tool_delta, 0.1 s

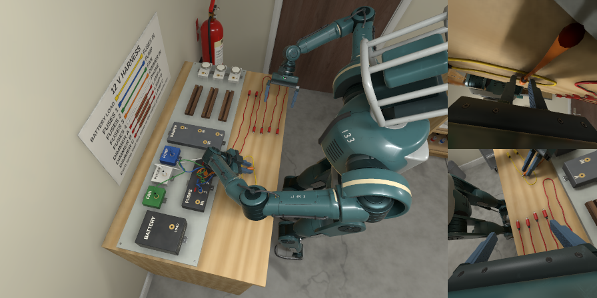R 255 869 791, -17 79 -60, -96 2 30, 110. L 119 1003 526, 76 64 9, -11 -1 99, 26. Base. Camera 1019, 1 85 53, 100 -1 0

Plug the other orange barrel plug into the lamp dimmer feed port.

R500500500 L500500500500500500474 B500500500
